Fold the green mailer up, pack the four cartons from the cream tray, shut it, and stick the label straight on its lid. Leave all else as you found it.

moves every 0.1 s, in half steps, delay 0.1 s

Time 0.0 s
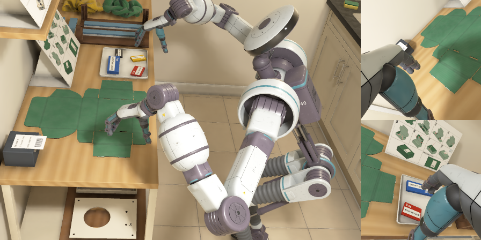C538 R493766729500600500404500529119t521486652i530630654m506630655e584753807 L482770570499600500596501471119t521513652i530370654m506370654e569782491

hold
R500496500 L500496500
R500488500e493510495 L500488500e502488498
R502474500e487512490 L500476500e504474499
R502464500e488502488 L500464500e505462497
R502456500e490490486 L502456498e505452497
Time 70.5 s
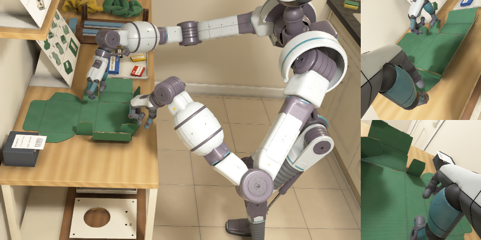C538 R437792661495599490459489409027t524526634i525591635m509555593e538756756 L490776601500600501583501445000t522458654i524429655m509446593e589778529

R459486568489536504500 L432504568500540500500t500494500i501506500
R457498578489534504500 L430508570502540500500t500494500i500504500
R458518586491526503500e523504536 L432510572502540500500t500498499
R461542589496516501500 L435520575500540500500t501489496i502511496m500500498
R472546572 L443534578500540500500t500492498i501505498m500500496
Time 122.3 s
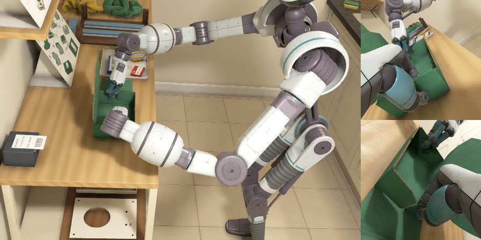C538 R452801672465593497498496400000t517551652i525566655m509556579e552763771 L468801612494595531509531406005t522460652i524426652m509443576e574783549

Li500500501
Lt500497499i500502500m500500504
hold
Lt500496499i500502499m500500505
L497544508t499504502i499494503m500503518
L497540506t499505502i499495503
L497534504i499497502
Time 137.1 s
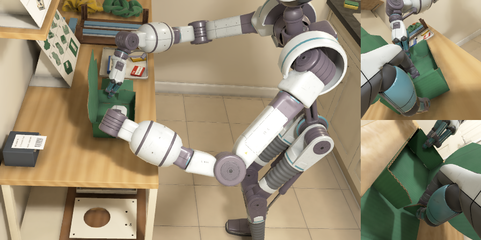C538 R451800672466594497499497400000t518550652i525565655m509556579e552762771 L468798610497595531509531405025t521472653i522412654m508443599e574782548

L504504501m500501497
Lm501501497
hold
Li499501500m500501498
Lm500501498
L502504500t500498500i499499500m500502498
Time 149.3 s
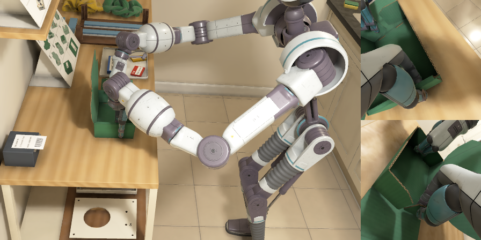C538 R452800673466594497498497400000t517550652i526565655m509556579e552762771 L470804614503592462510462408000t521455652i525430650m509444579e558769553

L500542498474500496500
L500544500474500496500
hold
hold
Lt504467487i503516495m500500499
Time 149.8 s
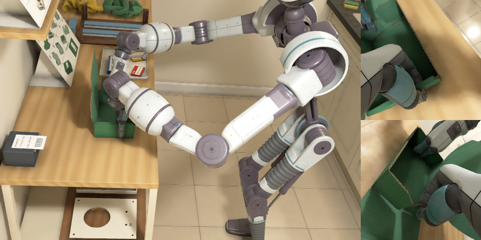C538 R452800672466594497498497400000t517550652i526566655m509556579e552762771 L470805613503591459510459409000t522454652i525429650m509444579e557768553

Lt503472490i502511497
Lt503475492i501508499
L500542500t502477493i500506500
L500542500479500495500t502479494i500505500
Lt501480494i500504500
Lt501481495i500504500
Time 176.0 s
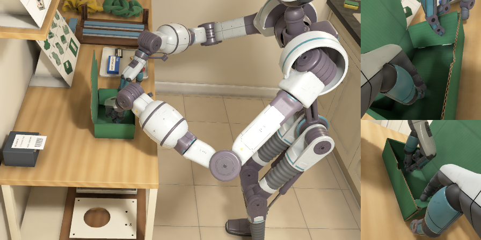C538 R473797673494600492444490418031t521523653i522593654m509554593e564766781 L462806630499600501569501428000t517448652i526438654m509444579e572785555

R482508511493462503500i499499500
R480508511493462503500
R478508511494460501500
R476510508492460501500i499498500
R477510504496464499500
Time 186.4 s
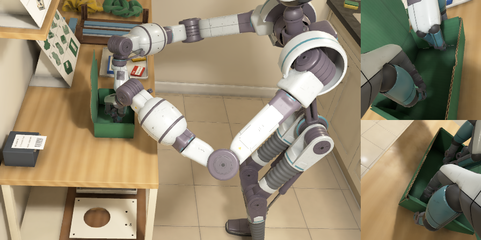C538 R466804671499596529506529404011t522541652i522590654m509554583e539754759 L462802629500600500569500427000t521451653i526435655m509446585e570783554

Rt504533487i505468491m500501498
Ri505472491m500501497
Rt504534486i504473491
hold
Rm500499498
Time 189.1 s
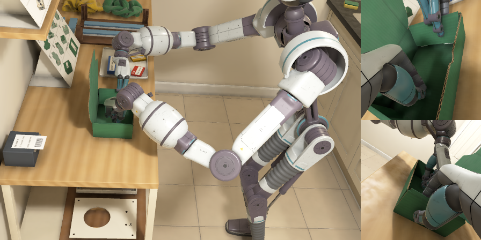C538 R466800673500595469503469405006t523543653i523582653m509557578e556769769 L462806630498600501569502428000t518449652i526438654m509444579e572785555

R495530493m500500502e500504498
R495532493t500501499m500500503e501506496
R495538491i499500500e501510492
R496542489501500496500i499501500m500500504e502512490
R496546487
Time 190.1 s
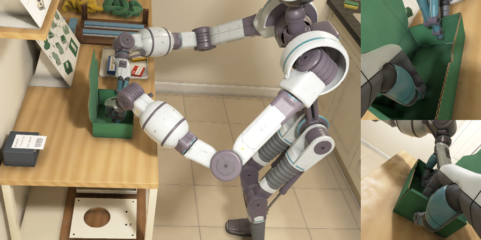C538 R466801672498594467503467406011t522539653i522587655m509553582e556770769 L462806630498600501569502428000t518449652i525437654m509444579e572785555

Rt500494500m499501511
Ri500498500m499502512
Rm499502513
R496546485t500505500i500497500m500502511
R496542487t500505500i501494500m500502509
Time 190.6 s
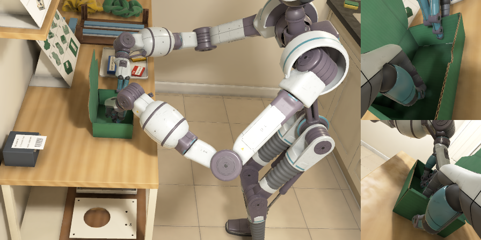C538 R466801672497594466503466406014t522534653i523583655m508552584e557770770 L462806630498600501569502428000t518449652i525438654m509444579e572785555

R496536489i501494500
R495530493t500504500i501494500
R495526493i501494500
R495524493t500503500i500499500
R495522491t500504500
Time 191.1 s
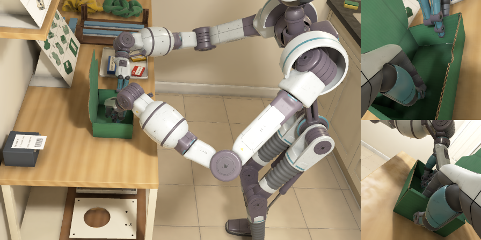C538 R466801672499594467503467406004t522541653i524578656m509552586e557770770 L462806630498600501569502428000t518449652i526438654m509444579e572785555

R495520491t500504500
R495516491t500504500
R495514493t500505499i501491498
R495512495t501518494i503478493m500501502
R495512495t503530487i506467486m500501498
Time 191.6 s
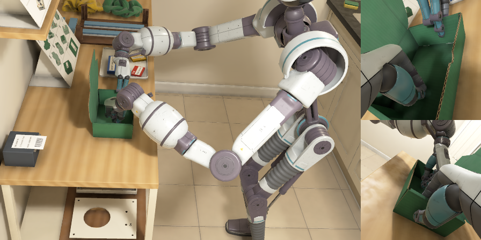C538 R466800673500595468503468405000t522544653i524576655m509553588e556770770 L462806630498600501569502428000t518449652i526438654m509444579e572785555

Rt504533485i507465484m500500496
R497512495t504534484m500500496
R497510495t504534484i505473487m500500497
Rm500500497 L502536498
Rm500500497
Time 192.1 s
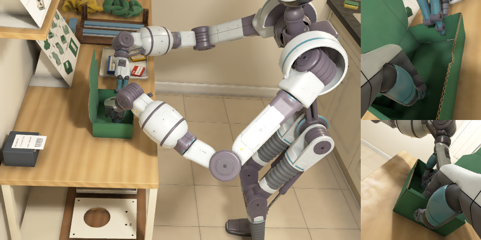C538 R466801673500595469503469405000t523546652i525569653m509555583e556769770 L462806630499600501569502428000t518449652i526438654m509444579e572785555

R499510496m500500497
R499516494
R500522490t503533485m500501498
R498530488
R498536486
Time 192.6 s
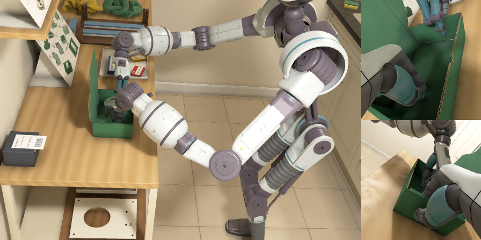C538 R465801673500595469503469405000t523546652i526570653m509556579e556769769 L462806630498600501569502428000t518449652i526438654m509444579e572785555

R499540484t503532486i505471486
R499544484
R499548482
R499550482
hold
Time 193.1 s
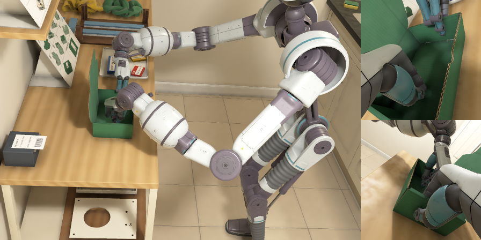C538 R466801672500595469503469405000t523546652i525569653m509556579e556769769 L462806630498600501569502428000t518449652i526438654m509444579e572785555

hold
hold
Rt502517494i503485494
Rt500500501i500499500
Rt500499500i500501500
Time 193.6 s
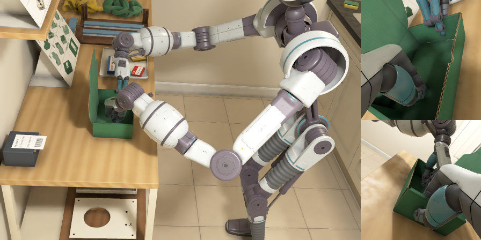C538 R466801672500595469503469405000t522545652i525570653m509556578e555770769 L462806630498600501569502428000t518449652i526438654m509444579e572785555

R499548482m500500501
Rt501503499i500502500
Rt500503499m500500503
Rt501504499
Rt501505498m500500504
Rt501506498i500499500
Rt501507498m500499505
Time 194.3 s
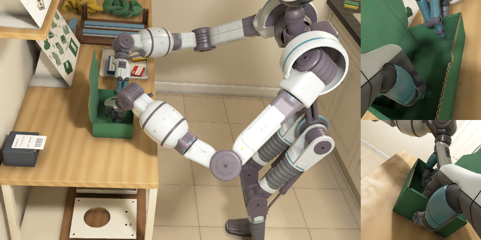C538 R465802671498595467503468405004t522539653i525571653m509557576e556770768 L462806630498600501569502428000t518449652i526438654m509444579e572785555

Rt501508498
Rm500499506
Rt501509498
Rt501510498m499499507
Rm499499507
R500542488t500508498i499502500m500500508 Lt508468485i506532483
R499530494t500502499i499508501m500498511 Lt506482493i503517492m500501503
R498518498t499496499i498513501m500500517 Lt504513501i498488500m500502509
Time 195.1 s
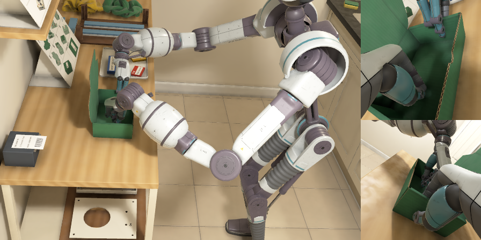C538 R465802672498594467503467406003t522541653i524573654m509555578e556770769 L462806630498600501569502428000t518449652i526438654m509444579e572785555

R498508502t499490500i498515501m499501520 Lt504529502i497472501m500500510
R498500502t499484501i498514501m499503518 L502530498t503530502i496467501m500500508
R498494502t499483501i498513500m499504515 L505490495t504536502i496463501m500500506
R498486500t500486501i499510500m500504512 L508448491t503533501i496465499
R500450500t500491500m500503509e490472513 L506406489t501516499i498479498
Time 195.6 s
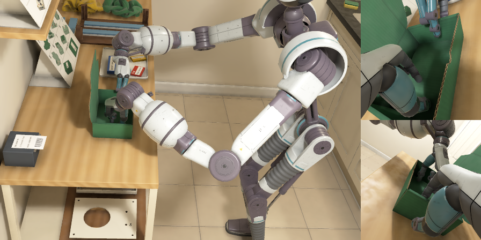C538 R465799673500595468503468405034t521522653i522595655m508557602e556769770 L463802629500600500569500427042t522485653i521399654m509446592e571784554

R506412503502500498500i500503500m500501504e485458520 L510388487t499500500i500500501
R509394509502506498500m500498494e488454524 L517398472502504500500t499493501i501509502
R508410513505512497500m500497492 L520416453504506503500i501510502
R501438518507524495500m500498493 L519444420508510503500
R499470520509532493500 L522472400512512504500i500502500
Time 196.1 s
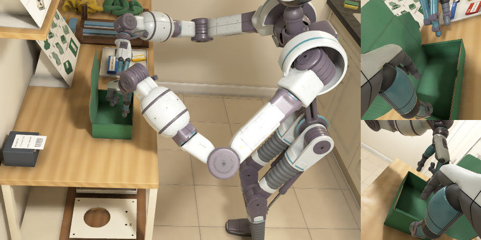C538 R466776676499596472494472404039t521518653i522598655m508555598e554759777 L466777619497600502566504425039t522483654i522401655m509446592e569775545

R499492520511538494500m500499497 L522490388513514506500
R499494520511538494500m500499497 L524490386511514508500
R500498522511538494500 L524494386511514508500
R498502522509538493500m500500498 L521494394511512506500
R498506522511540496500 L513500431508508503500
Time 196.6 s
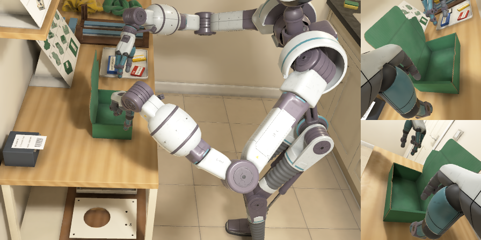C538 R466774682497598482461482410038t521518653i522598655m508554594e558755785 L472774592490599513556516419039t522483654i521402655m509446592e584774529

R497506520511538496500
R496506522511538496500 L500506500
R496506524511538494500
R498506522511540494500
R499504520511538494500
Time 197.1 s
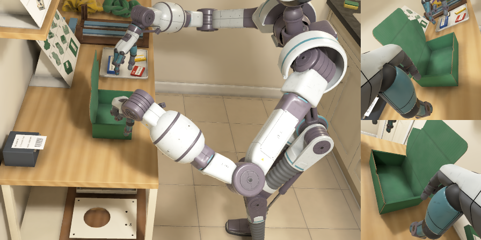C538 R465774688497600492432492427038t521518653i522598655m508555594e560752789 L473773589490598514554518418039t522483654i521402655m509446592e585774528

R499506518511538494500
R497504520511536496500e492490501
R498504512509524497500e494490501
hold
R500502500
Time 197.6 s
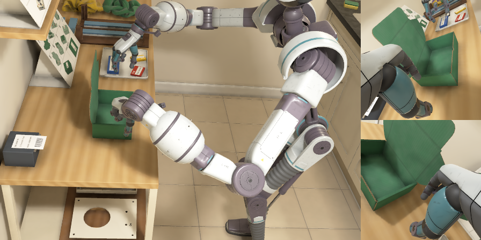C538 R464775692500600500416500445038t521518653i522598655m508555594e559750790 L472773588490598514554517418039t522483654i521402655m509446592e585774528

hold
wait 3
R504502499 L502502500
L502500500
R504500501
hold
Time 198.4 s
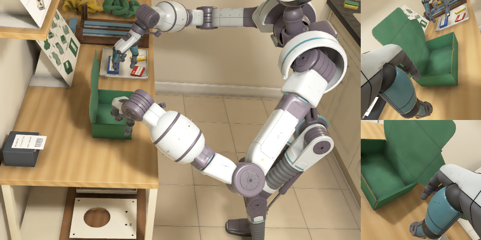C538 R465775692500600500417500445038t521518653i522598655m508555594e560750790 L473774589490598514554517418039t522483654i521402655m509446592e585774527

hold
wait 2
Lt500504500i500494501
Lt499513501i499484501
Lt500524500i500479500
Lt500526498i501480498
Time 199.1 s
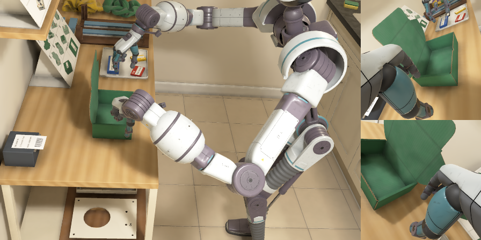C538 R465775692500600500417500445038t521518653i522598655m508555594e560750790 L473774589490598514554517418060t521496655i521386656m509446592e585774527

Li501484497
Lt500508498
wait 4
Rt500499500i499501500
Rt500493501i499508501
Rt500483502i500519501
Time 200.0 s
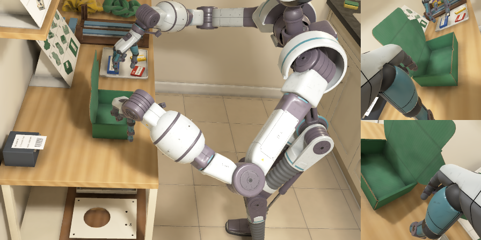C538 R465775692500600500417500445039t521517653i521599655m508555594e560750790 L473774589490598514554517418085t521514652i522370653m509446592e585774527

Rt501478501i501526499
Rt501478498i501520498
Rt500485497i500512497
hold
hold
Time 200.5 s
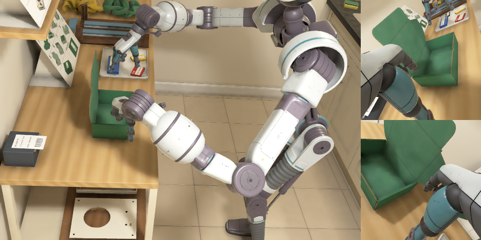C538 R465775692500600500417500445083t522488653i522628653m508555594e560750790 L473774589490598514554517418085t521514652i522370653m509446592e585774527

hold
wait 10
R488514539500510500500t500502501i500498501 Lt500498501i500509502
R475526577500518500500t500505501i500495502 Lt500495501i500512502
R469534602498524500500t500508501i500492502 Lt500492501i500513501
R469532602498524502500t500510501i500490501 Lt500489501i500511500
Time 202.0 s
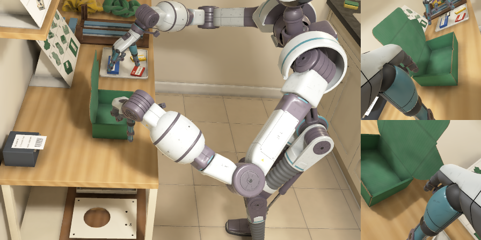C538 R462778701500600500413500452081t521489653i521626654m508555594e565750794 L473774588490598515554517418077t521511653i522381655m509446592e585774527

R469532602500524502500t500511501i500491500 Lt500489501i500510500
R468532598502524502500t500508500i500493499 Lt500493499i500510499
R468532598502524500500i500493499 Lt500495499i500511493
R468532598500524500500t500502498i500492500e525490522 Lt500494499i501511487
R470532600500526502500t500505500i500490496 Lt500491500i502509484
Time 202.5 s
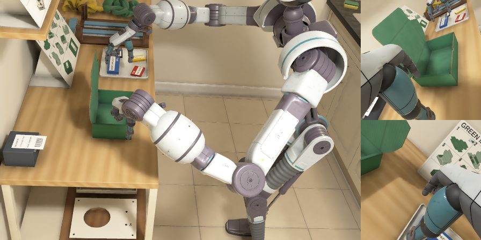C538 R454786726500600499404500471060t521502653i522610655m508555594e572748801 L473774588490598514554517418054t522497654i522400650m509446592e585774527

R470532600502526502500t500508500i500495500 Lt500491498i503508488
R470534598502524502500t500509498i500496495 Lt501490492i502503494
R471530593502522502500t500507498i500496499m500500499 Lt502489484i501504498
R481518558500514502500t500512500i501485495m500500497 Lt502490482
R493508521t500500499i500501499m501500500 Lt501491488
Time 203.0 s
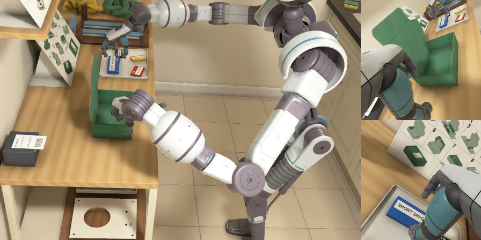C538 R446794751499600500400499491043t521513652i522599651m508555593e577748804 L473774589490598514554517418032t524480642i525410636m509446592e585774527

Rt500503498i500501500 Lt499499502i500504499
R500500498502500500500t501509499i501496499m500500498 Lt500494503i501509497m500500497
R500500498t500499498i500503500m499500500 Lt500500498i500499500m500500501
Rt500500502i500499500m500500499 Lt501499495m500500501
Rt500504501i500496499m500500497 Lt500500496i499495501
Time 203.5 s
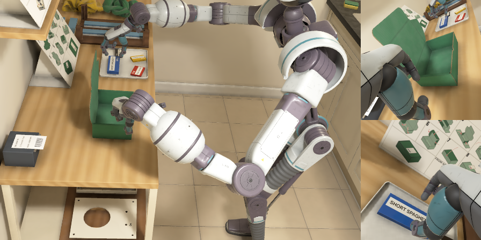C538 R446794752498600500400498492035t522520650i522596650m508555592e577748803 L473774588490598514554517418023t524473636i525414634m509446592e585774527

Rt500510500i501490498 Lt500500498i500501500
R500498500t501507500i501494499m500500496 Lt500499499i499500500
Rt500502500i500499500m500500496 L500498500i500499500
R500498500t500498500i500502500m500500496 Li500499500
Ri500502500m500500496
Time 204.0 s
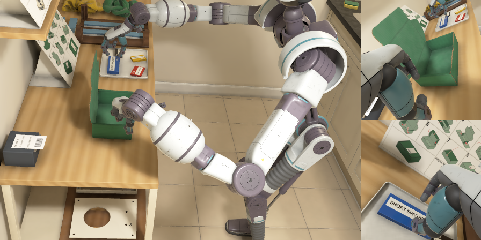C538 R446794752498600500400498492026t522526652i523589649m508555586e577748804 L473773589490598514554517418024t524472633i525411635m509446593e585774527

Rt500498500i500502500m500500496
Rt500498500m500500496
R500514500m500500496
R498538498i500501500m500501497
R498558498
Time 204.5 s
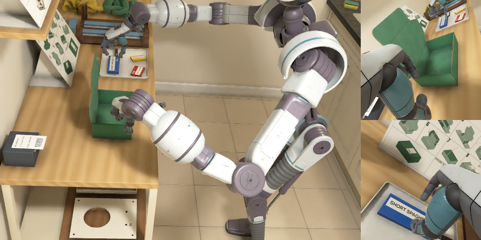C538 R446796752498600500400498492029t522523652i523591648m509555580e577749803 L473773589490598514554517418023t524472633i525411635m509446593e585774527

R498564498e503516494
R500554500
R502540502t500499500
R500532500t500497501i499504501m500500501
R500526500m500499502
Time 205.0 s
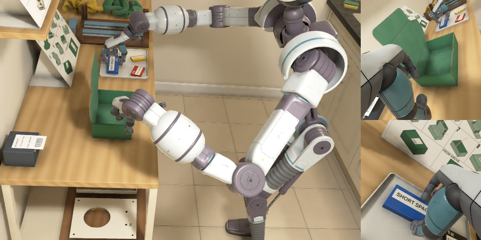C538 R445806751497600500400497492034t522520652i523592648m508556579e577752802 L473773588490598514554518418023t524472633i525411635m509446593e585774527

Ri500501501m500499503
Rt501500500i500498499
Rt501502500
Rt501503500i500497499 L498500502
Rt501504500i501496500m500501499
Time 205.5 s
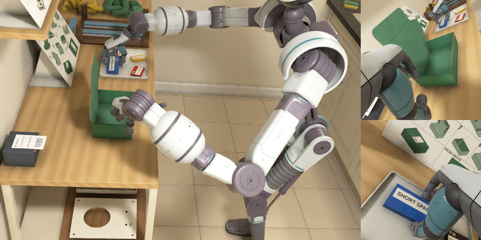C538 R445807751499600500400499492035t521520651i522595649m508555581e576752801 L473774588490598514554517418023t524472633i525411635m509446593e585774527

Rm500501498
Ri500497500
Rm500500498
hold
Rt501503501
hold
Rt501503500
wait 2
R500508502
R500502502
R500500502
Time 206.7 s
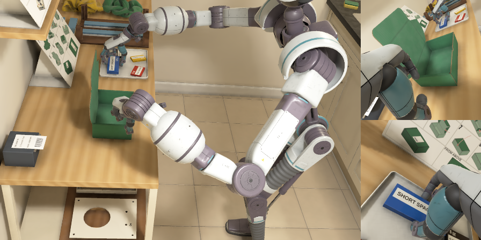C538 R445807751499600500400499492035t521520651i522595649m508556579e577752802 L473774589490598514554517418023t524472633i525411635m509446593e585774527

R500500500
hold
hold
hold
hold
R500496500
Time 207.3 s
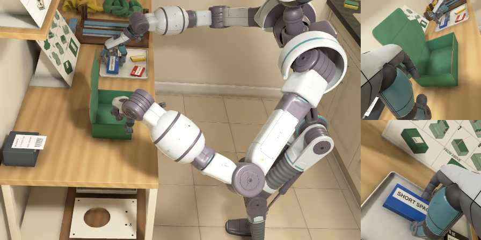C538 R445807751498600500400498492035t522520652i522595649m508556579e577752802 L473773589490598514554517418023t524472633i525411635m509446593e585774527

R500486500
R500464500
R500444500t500503500
R500434500
R500436500
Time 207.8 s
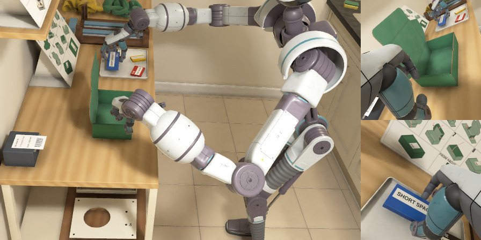C538 R445798752498600500400498492035t522520652i522595649m508556579e576749803 L473773589490598514554517418023t524472633i525411635m509446593e585774527

R500458500
hold
hold
hold
hold
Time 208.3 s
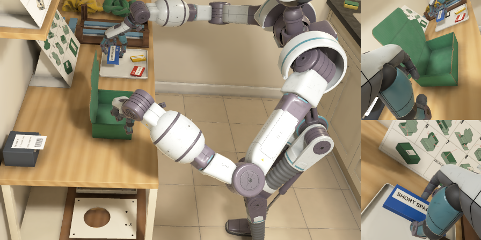C538 R445792752498600500400498492035t522520652i522595649m508556579e576747804 L473774589490598514554517418023t524472633i525411635m509446593e585774527

R512490461
R524482425
R532476400t500503500e484508485
R532478402e481508483
R532476404e477510478
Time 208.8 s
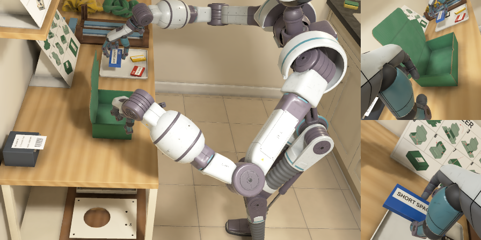C538 R451788735498600500400498492035t521520652i522595649m508556579e573749801 L473773588490598514554517418023t524472633i525411635m509446593e585774527

R532480404e474516473
R530480404e469518469
R526482403e466520462
R522482400e460520457
R520486400500502500500e457520451
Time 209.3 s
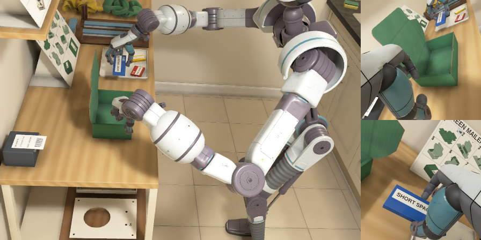C538 R458783710498600500400498492035t521520652i522595649m508556579e566754793 L473773589490598514554517418023t524472633i525411635m509446593e585774527

R518496400e456524444
R512492399e455522440
R510498398e454520436
R508504398
R504504397
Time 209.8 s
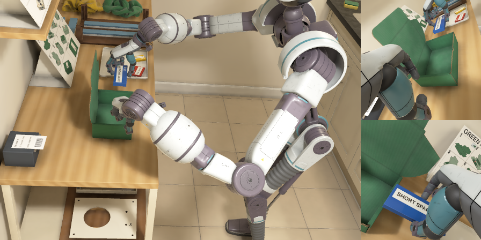C538 R461783685498600500400498493035t521520652i522595649m508556579e555759778 L473774589490599514554517418023t524472633i525411635m509446593e585774527

R502502397
R504504397
R505504395e460512423
R504504397500500500500e460508421
R502504397e462508419
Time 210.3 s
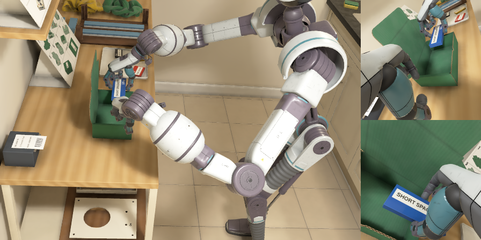C538 R462784659498600500400498494035t521520652i522595649m508556579e544763758 L473773589490599514554517418023t524472633i525411635m509446593e585774527

R504506397e467510416
R503502403e472506421
R504500438e484502449
hold
hold
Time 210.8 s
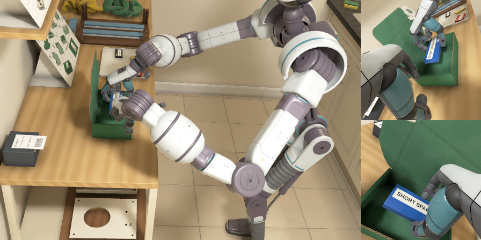C538 R463785640498600501400498494035t521520652i522595649m508556579e538765742 L473774588490598514554517418023t524472633i525411635m509446593e585774527

hold
hold
hold
R492538499
R486578500
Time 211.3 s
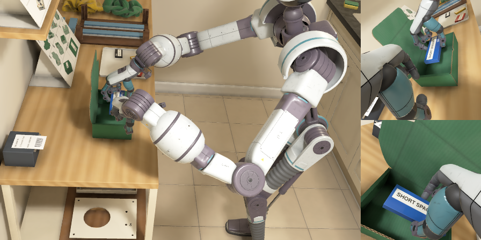C538 R463786641498600500400498493035t521520652i522595649m508556579e539766742 L473773588490598514554517418023t524472633i525411635m509446593e585774527

R488608502e524538500
R490598500e524532502
R496572501e518524503
R500538500e512514502
R502514500
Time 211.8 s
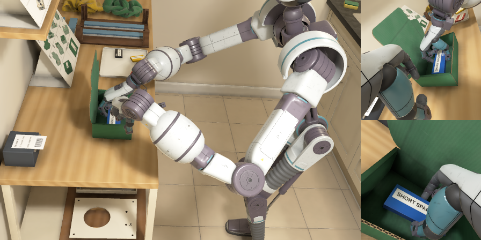C538 R460807641498600500400498494035t521520652i522595649m508556579e544773742 L473774589490598514554517418023t524472633i525411635m509446593e585774527

hold
hold
hold
hold
Rt499502500i500499500
R500500500500502500500t500501500i500500501
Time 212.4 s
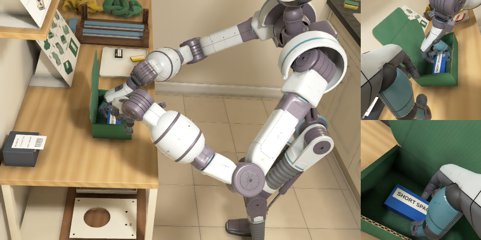C538 R461807641498600500400498494035t521520652i522595649m508556579e544773743 L473774589490598514554517418023t524472633i525411635m509446593e585774527

Rt501499500i500500501
Ri500500502
Rt501498501i500501503
Ri500501504
hold
Rt500498500i500500501
